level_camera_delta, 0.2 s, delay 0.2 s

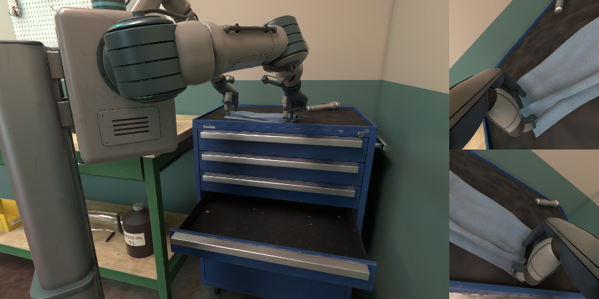R 246 199 1011, -5 99 11, 57 -6 82, 20, tips 15 20 122, 15 75 123, 7 36 87, -9 31 78, -18 33 70. L 29 195 1171, 4 100 5, -57 6 -82, 21, tips 15 -19 122, 15 -75 123, 6 -36 87, -9 -32 79, -18 -32 70. Camera 606, -1 30 95, 100 2 0

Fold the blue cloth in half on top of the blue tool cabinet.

R498494500500500500499t500500500i500500500m500499500r500500500l500500501 L497496497499500501499t500500500i500500500m500500500r500501499l500500501
